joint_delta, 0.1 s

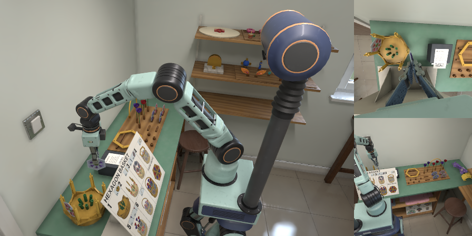R joints -27 35 -32 94 18 52 -27, 572 18 234, 8 -6 -100, 29 -95 8, 4. Torso joints 382. Base. Camera 141 705 970, 10 -83 -55, -99 -15 6

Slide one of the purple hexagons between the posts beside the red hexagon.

R478498542459486557473496 B500500500
